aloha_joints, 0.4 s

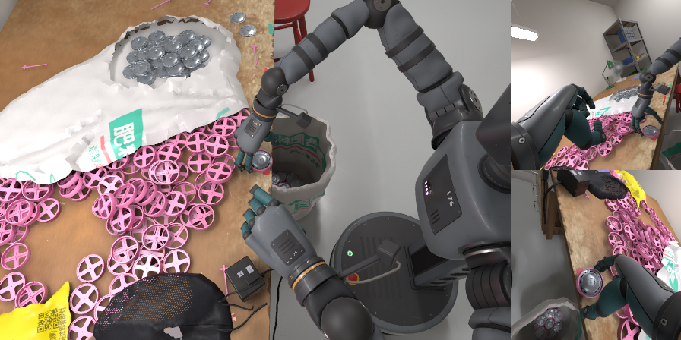R joints -48 140 37 95 129 -40 -17, 480 -172 742, -11 -12 -99, 69 70 -16, 85, tips 15 -2 125, 23 96 125, 6 100 124, -10 40 66, -22 39 59. L joints 107 65 -80 113 112 -32 9, 450 66 975, 28 -63 -73, -58 49 -65, 14, tips 17 -26 106, 17 -67 107, 6 -44 74, -10 -40 66, -22 -39 59. Torso joints 471. Camera 431 276 1511, 7 -46 -88, -100 -4 -6
[1.868, 1.143, -1.391, 1.979, 1.959, -0.551, 0.155, 0.15, 0.017, -0.026, 0.106, 0.017, -0.067, 0.107, 0.006, -0.044, 0.074, -0.010, -0.040, 0.066, -0.022, -0.039, 0.059, -0.843, 2.436, 0.639, 1.659, 2.255, -0.706, -0.294, 0.89, 0.015, -0.002, 0.125, 0.023, 0.096, 0.125, 0.006, 0.100, 0.124, -0.010, 0.040, 0.066, -0.022, 0.039, 0.059, 0.471]

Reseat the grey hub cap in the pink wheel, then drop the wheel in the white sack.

[1.870, 1.143, -1.391, 1.980, 1.959, -0.553, 0.157, 0.15, 0.017, -0.026, 0.106, 0.017, -0.068, 0.107, 0.006, -0.044, 0.074, -0.010, -0.040, 0.067, -0.021, -0.039, 0.060, -0.838, 2.362, 0.627, 1.733, 2.217, -0.596, -0.295, 0.91, 0.015, -0.003, 0.125, 0.024, 0.096, 0.126, 0.007, 0.104, 0.127, -0.010, 0.040, 0.066, -0.021, 0.039, 0.059, 0.470]
